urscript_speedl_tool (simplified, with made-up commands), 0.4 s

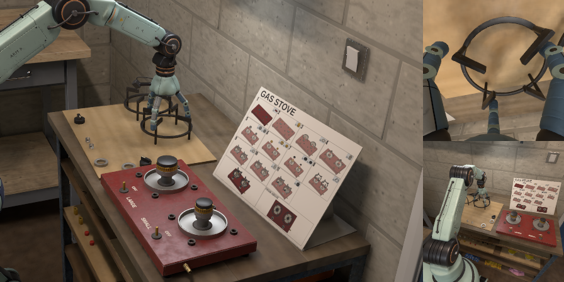R -93 905 1909, 0 100 0, 36 0 93, 139, tips 0 -78 147, 67 39 147, -67 39 147. Base. Camera 988, 3 46 89, 100 -7 0

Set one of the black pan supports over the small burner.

speedl(in_tool([0.000, 0.000, 0.000, 0.00, 0.00, 0.00]), a=5)
rq_move(78)
set_thumb([0.000, 0.042, 0.008])
set_index([-0.044, -0.024, 0.008])
set_middle([0.036, -0.021, 0.008])
set_base([0.000, 0.000, 0.000])
